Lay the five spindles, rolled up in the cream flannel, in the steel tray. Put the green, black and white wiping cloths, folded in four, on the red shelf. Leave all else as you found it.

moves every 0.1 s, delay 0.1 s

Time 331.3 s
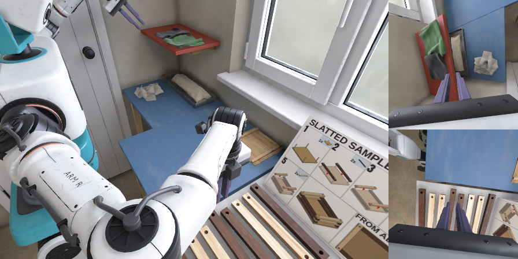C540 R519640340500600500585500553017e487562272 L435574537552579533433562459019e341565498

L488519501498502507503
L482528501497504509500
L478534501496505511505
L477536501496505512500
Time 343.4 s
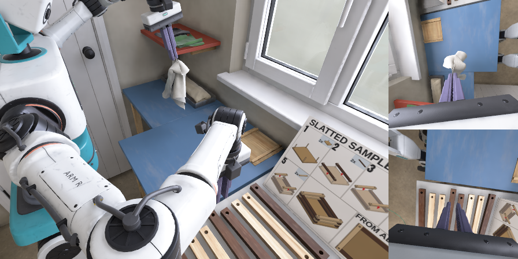C540 R519640340500600500585500553017e487562272 L481582452518598511422521441002e407539480

hold
hold
hold
hold
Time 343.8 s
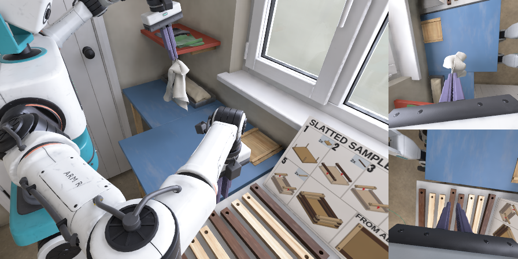C540 R519640340500600500585500553017e487562272 L481582452518598511422521441002e407539480

hold
hold
hold
hold
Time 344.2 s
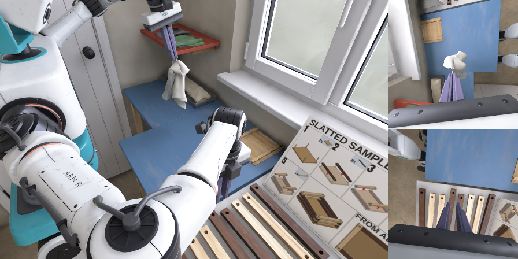C540 R519640340500600500585500553017e487562272 L481582452518598511422521441002e407539480

hold
hold
hold
hold
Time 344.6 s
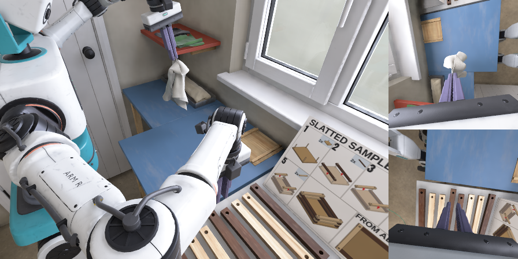C540 R519640340500600500585500553017e487562272 L481582452518598511422521441002e407539480

hold
hold
hold
hold
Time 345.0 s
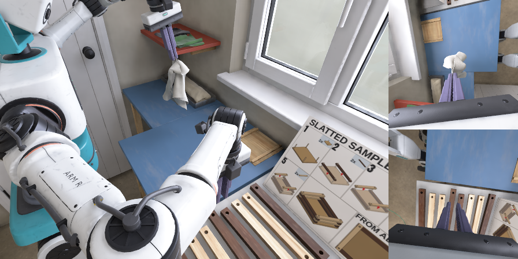C540 R519640340500600500585500553017e487562272 L481582452518598511422521441002e407539480

hold
hold
hold
hold
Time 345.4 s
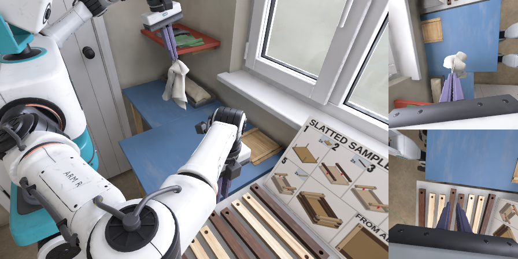C540 R519640340500600500585500553017e487562272 L481582452518598511422521441002e407539480

hold
hold
hold
R496500505502501500504 L500500500499496500500
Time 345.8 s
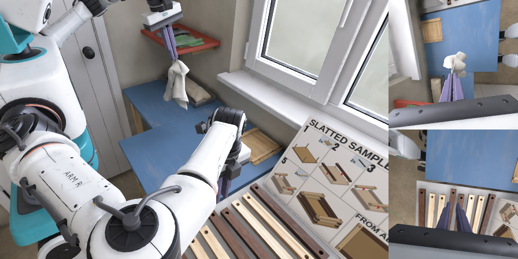C540 R519640340500600500585500553017e487562272 L481582452518598511422521441002e407539480

R492500511505503500500 L500500500499493500500
R488500517507504500500 L500500500499490499500
R486500520508505500500 L500500500498488499500
R485500521509505500500 L500500500497488499500
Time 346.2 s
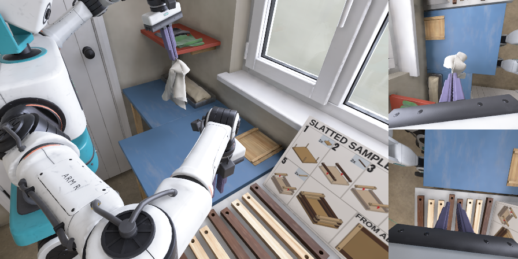C540 R515640345500600508587496549021e486563271 L481582452517598512430521432002e407538480

R485500521510505500504 L500500500497488499500
R485500521510505500500 L500500500498487499500
R485500521510505501500 L500500500498487499500
R485500521509505501500 L501500500498488500500
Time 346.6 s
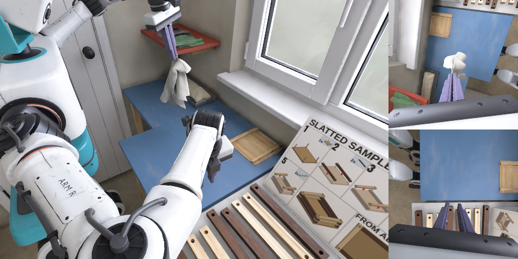C540 R508640354501598522591490541025e484565269 L481582452517598511445518419002e407538480

R485499521509505500504 L501500501497488500500
R486499521510505500500 L500500500497487499500
R485500521510505500500 L500500500498487499500
R485499522510505501500 L500500500498488499500e499495498
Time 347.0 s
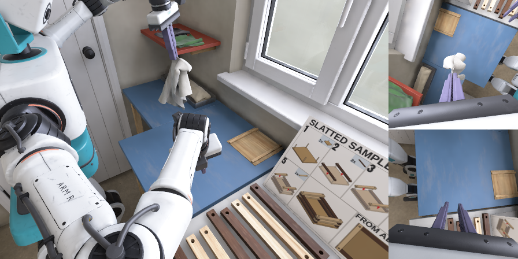C540 R502639362503594534593486533029e483566267 L481582452515598510459515410002e407538479

R486498523510504502500 L500500500498488499500
R487498524510505503500 L500500500498489499500
R488497526511505503503 L500500500498490500500
R488496526512505503500e502499503 L500500500498490500500
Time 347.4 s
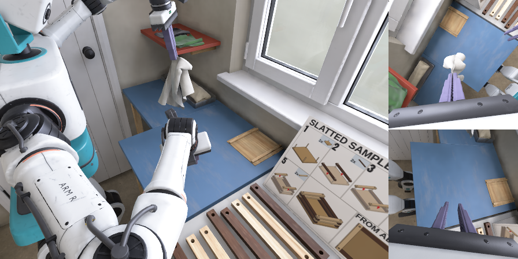C540 R495639374503587548596484522029e483567267 L481582452515598510478513403002e407536479

R488496526512505503500e504498505 L500500500498490500500
R487495526512505504500 L500500500499490499500
R487496526512505504500 L500500500499489499500
R488496526511505503500 L500500500498489500500
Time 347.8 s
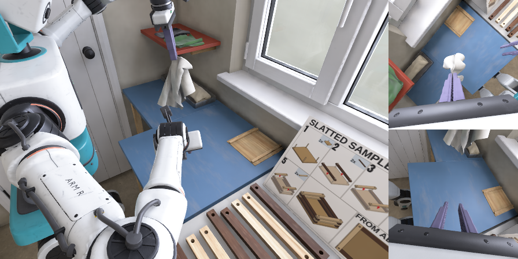C540 R490637384503579561598486513032e485567269 L481582452514599509491511401002e407536478

R488495526511505503500 L500500500498490500500
R489495526512506504500 L500500501498490500500
R488495525512506504503 L500500500498490499500
R487495525512505504500 L500500500499490499500
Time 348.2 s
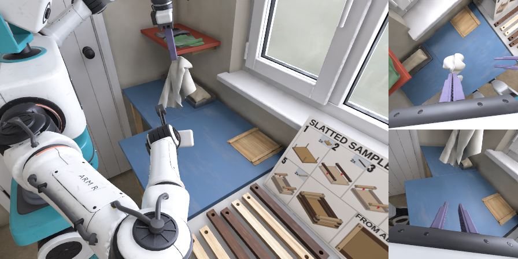C540 R485635397505567575600491502032e489569274 L481582452513599508509507401002e407536478

R488495526512505504500 L500500500499490500500
R489495526512505504500 L500499500498490500500
R489495524511505503500 L500500500498490499500
R491495519509504502500e500531508 L500500500499492499500
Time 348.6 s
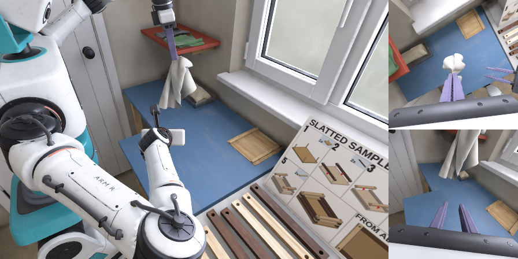C540 R479633408507553584600497493035e493578279 L481582452512599508524505403002e408535478

R495496512506503502500e495530502 L500500500499495500500
R499498505503502501500
R500499502501501500504
hold
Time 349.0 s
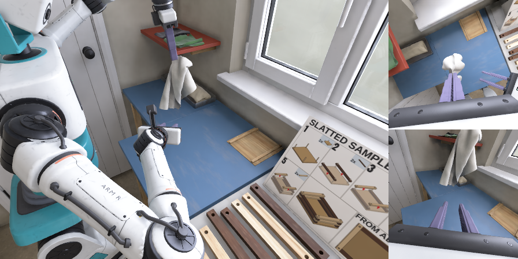C540 R477632412509547588599500489035e492589282 L481582452512599508530504405002e407535478

hold
R500501499
R500501499500500500497
hold
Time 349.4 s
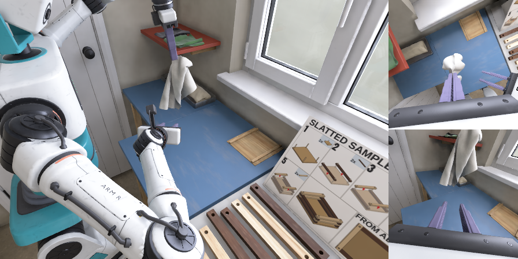C540 R477632412509547588599500489039e492589282 L481582452512599508530504405002e408535478

hold
R500500500500500500507
hold
hold
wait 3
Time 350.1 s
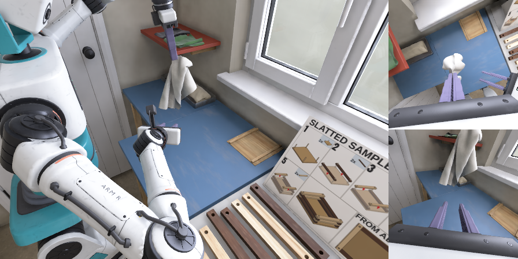C540 R477632412509547588599500489036e492589282 L481582452512599508530504405002e407535478

hold
hold
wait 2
R500500503501496500500 L498499498500501500500
R501501505503493501500 L495498496501503500500
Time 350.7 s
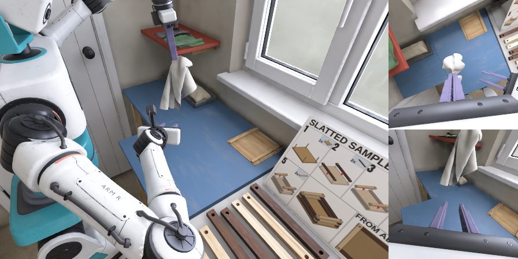C540 R477632412509547588599500489036e492589282 L481582452512599508530504405002e407535478

R502501507504491501500 L493496494501505500500
R502501508504488501500 L492496492501507501500
R501501509504487502500 L492496492501507501500
R502500509505488502500 L492496492501507501500
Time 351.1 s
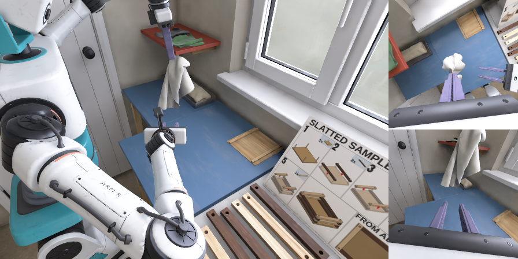C540 R477632415499544590600501501036e493585282 L479581450512599508524505403002e406535478

R502500508505488501500 L491496492500507501500
R502501508505488501500 L491497491500507500500
R503501508504488501500 L492497492501507500500
R503501508504488501500 L492496492501507501500
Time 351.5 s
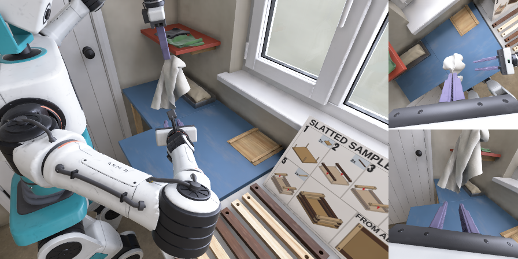C540 R478632419479535591598503522036e499574291 L475579446512599508512506401002e405534479

R502501507504488502500 L491496491501507501500
R501501507504488502500 L491496491501508501500
R502501507504488501500 L491496492501508501500
R502501508504488501500 L492496492501507500500
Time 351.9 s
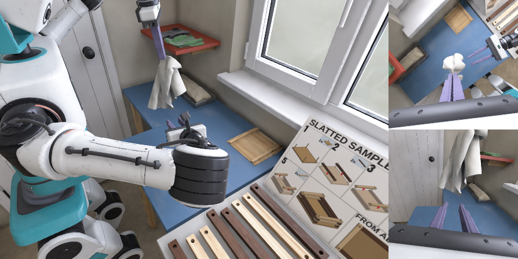C540 R479633422461529588592503539036e503567304 L471577442513599509501508400002e404533478

R502501507505488501500 L492496492501507500500e495493499
R502501507505488502500 L492496492501507501500e494491498
R502501507504488502500 L492496492500507501500e494491498
R502501506504489501500 L492497492500507501500e494493498
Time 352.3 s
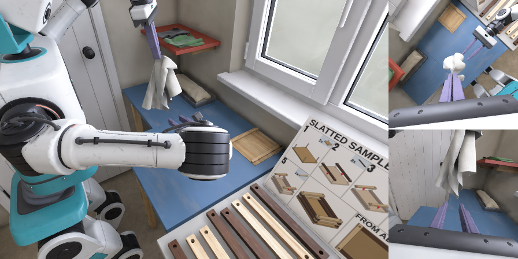C540 R480633425445522581583502556036e505568316 L467575439513599509490510401002e402530478

R502500505504492501500 L493497494501505500500
R501500503502494501500 L496498496501503500500
R501500501501497500500 L498498497500502500500
hold
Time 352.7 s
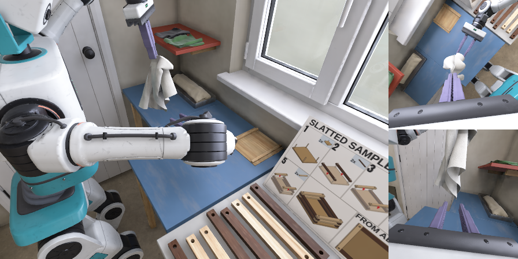C540 R481633427434517573574500567036e505572325 L465574436513599509483511402002e401528477

R500500500 L500500500
hold
hold
hold
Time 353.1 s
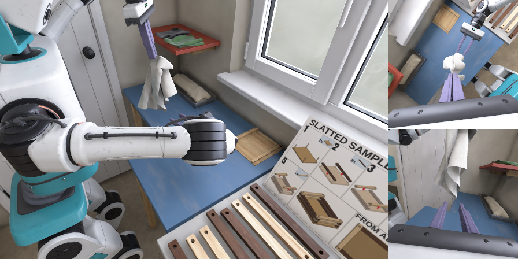C540 R481633427434517573574500568036e505572326 L464574436513599509482511402002e401528477

hold
hold
hold
hold
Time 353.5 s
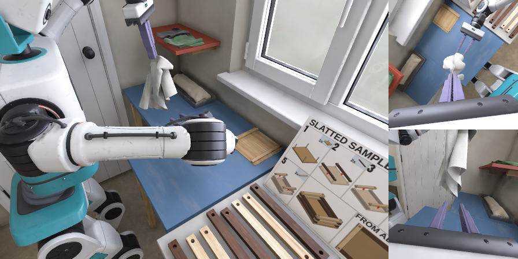C540 R481633427434517573574500567036e505572325 L465574436513599508482511402002e401528477

hold
hold
hold
R497501504501500501500
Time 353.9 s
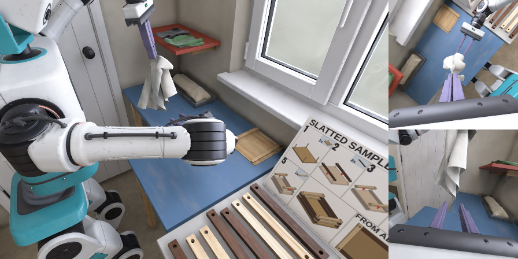C540 R481633427434517573574500567036e505572325 L465574436513599508482511402002e401528477

R494502509503500503497
R491502513504500504507
R489503515504500504505
R488503516505500504500
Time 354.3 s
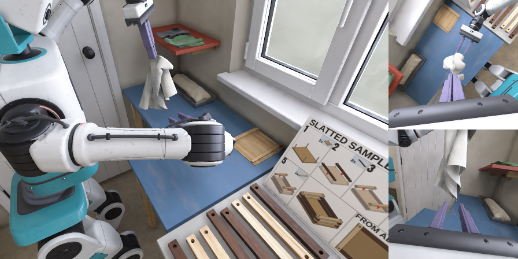C540 R479634431433512573574500568035e505576328 L465574436513599509482511402002e401528477

R488503516505501504500
R488502516504501504500
R488502516504500503500
R488502515503500502500
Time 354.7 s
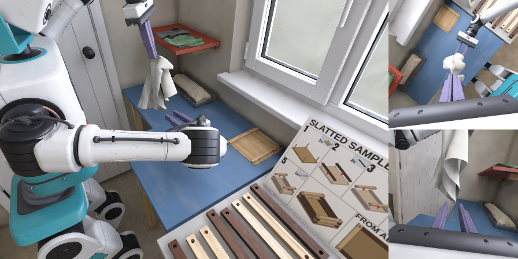C540 R473635438433503574574500567031e503583333 L465574436513599509482511402002e401528477

R487501515502500502500
R487500516502500502500
R487501515
R490501511501501501500
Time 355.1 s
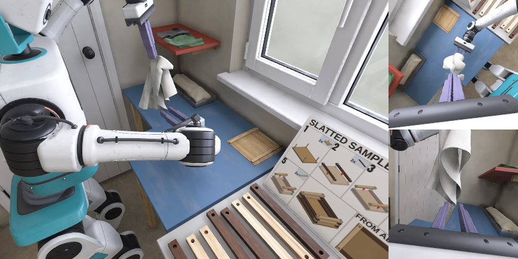C540 R469635443432498574574500568031e501588339 L465574436513599509482511402002e401528477

R494500507501501501500
R497500503
hold
R500500500
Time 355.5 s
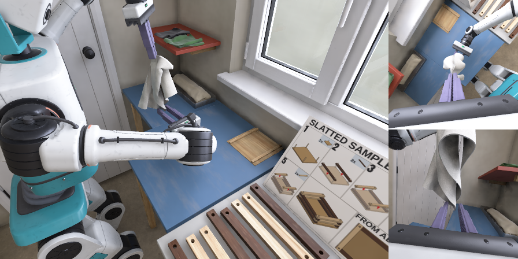C540 R465636448433496574574500567031e500590341 L465574436513599509482511402002e401528477

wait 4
R500500500500500500489
R501501501
R501502501500500500469
hold
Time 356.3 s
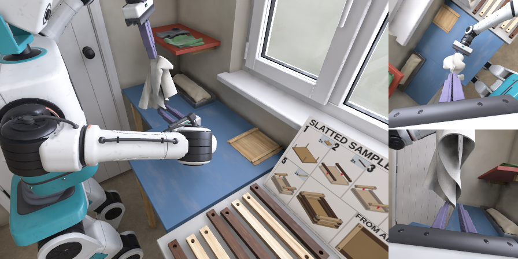C540 R465636448433496574574500567018e500590341 L464574436513599509482511402002e401528477

hold
hold
hold
hold
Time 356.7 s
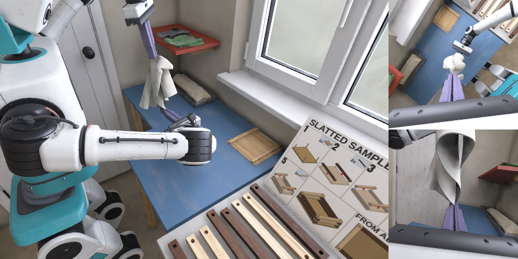C540 R465636448433496574574500567002e500590342 L464574436513599509482511402002e401528477

hold
hold
hold
hold
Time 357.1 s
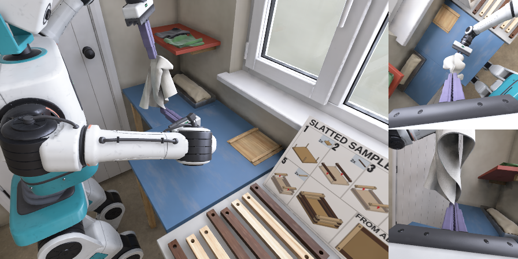C540 R465636448433496574574500567002e500590342 L465574436513599509482511402002e401528477

hold
hold
R502499497499502499500 L499501501499496499500
R504498494497505498500 L498501502498492499500
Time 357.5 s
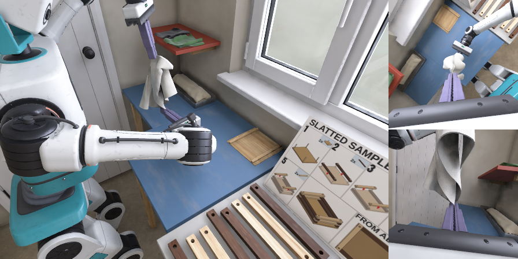C540 R465636448433496574574500567002e500590342 L465574436513599509482511402002e401528477

R507497491495508498500 L497502503498489499500
R508497488494510497500 L497502503497487498500
R508496487494510497500 L497502504497486498500
R508496487494509497500 L496502504497486498500
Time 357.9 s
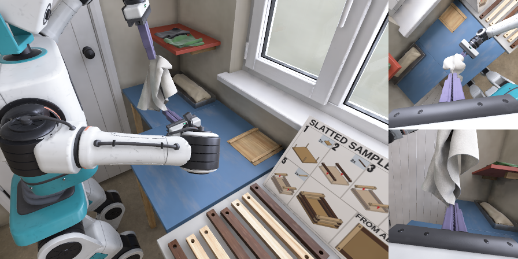C540 R468635444443505582582501557002e503585332 L463575437515599507501507400002e398528479

R509496488494509497500 L496503504497486498500
R509496488494510497500 L497503504497486498500
R508496487494510497500 L497503504497486498500
R508496486494510497500 L497502504497485497500
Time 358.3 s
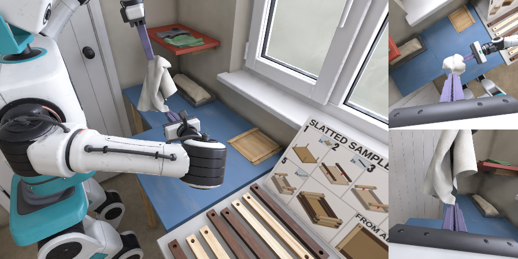C540 R471633439455514588589502545002e505580319 L462576439516599506519503402002e395529481

R509496487493510497500 L496502504497485497500
R509496487494510497500 L497502504496486498500
R508496487494510497500 L497503504496486498500
R508496486493509497500 L496503504497486498500
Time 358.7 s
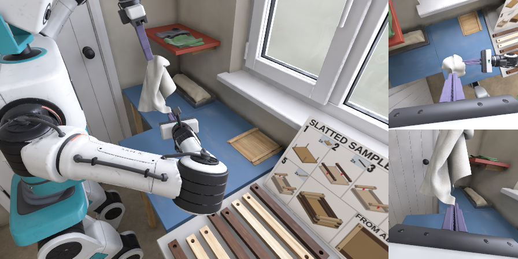C540 R475632433470524592595501531002e503578306 L460577440519598505540497408002e391529483

R506494486492507496500 L495503503496486498500
R504492487492506495500 L495503502495486499500
R504491487491504494500 L495504502494486499500e490500504
R504491486490503493500 L495504501494487499500
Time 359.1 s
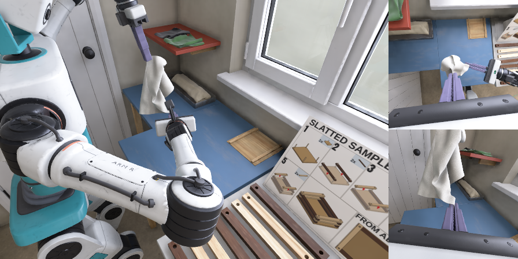C540 R478629427483536591598498520002e500580295 L458579442521598503559490420002e387530486

R503490487490503493500 L494504501494487499500
R503490488490503494500 L494504501494487499500
R503490487490503494500 L495503501494486499500
R503490486490503493500 L495504501494486499500
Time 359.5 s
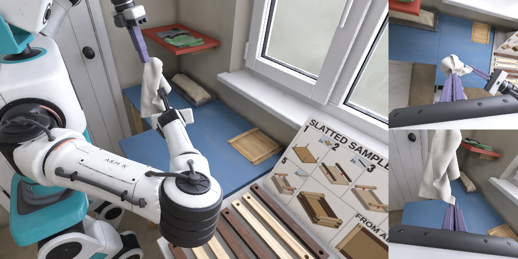C540 R480624421492553585598490516002e499573292 L456581442523597498575481437002e383531488

R503490486490504493500 L494504501494487499500
R503490487489504494500 L494504502494487499500
R503489487489503494500 L495503502494486499500
R503490486490503493500 L495504501494486499500
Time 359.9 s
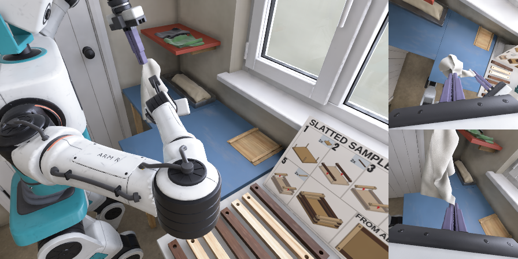C540 R481620414502565576598482513002e499566291 L453582443525597494586475455002e378533490

R503490485490503493500 L495504501494487499500
R502489486489503494500 L495504501494487499500
R501489488488501494500 L495504501494487500500
R499490488488499495500 L495504500494488500500
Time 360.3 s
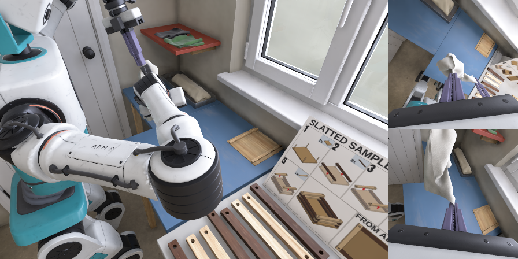C540 R482615408512576564596474512002e499558294 L451584443529595491592470476002e373535492

R498489489487498496500 L495504498494489501500
R497489490486497497500 L495505497494489501500
R496490490486496497500 L496505498494489501500e492500501
R495489489486496496500 L496505498494489501500
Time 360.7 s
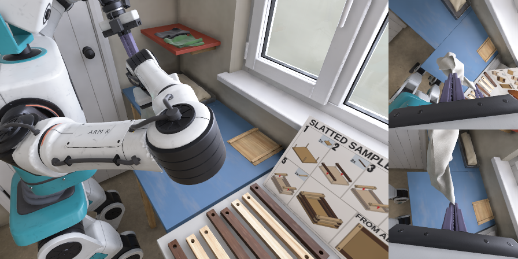C540 R481611404515585551594472520002e499549300 L449586442529595487595470493002e369537494

R495489489486496496500e496476520 L495505497494489501500
R496489489486496497500 L495505497494489501500
R496488489485496497500 L496504497494489501500
R496488489486496497500 L496504497494489501500
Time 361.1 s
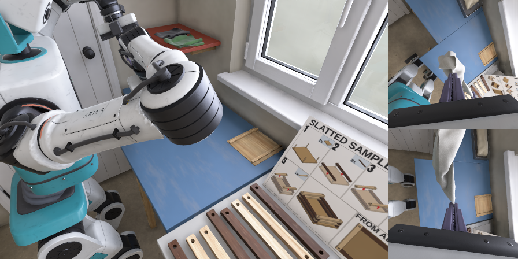C540 R479605398517594531590473533002e498540308 L447588441531594483595471514002e366538494

R496488490486496497500 L496505498494489501500
R496488489486496497500 L496505498493489501500
R496487489486496496500 L496505498493489502500
R496487489486497496500 L495505497494489502500
